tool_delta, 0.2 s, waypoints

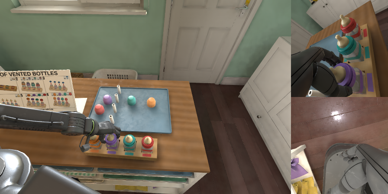R 273 964 -49, -46 56 69, 22 83 -52, 81, tips 13 -10 103, 18 89 104, 3 90 105, -11 90 102, -24 88 86. L -156 602 290, -1 100 -2, -87 -2 -49, 47, tips 13 -10 104, 20 -69 105, 5 -70 105, -8 -34 50, -17 -34 45. Base. Head 22 48. Camera 1469, 0 74 67, 100 0 0

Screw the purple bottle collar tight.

R500500500t500500500i500500500 L496503502494506549485t502476495i499515498m500513498r500500499l500500499 B500500500 E501500
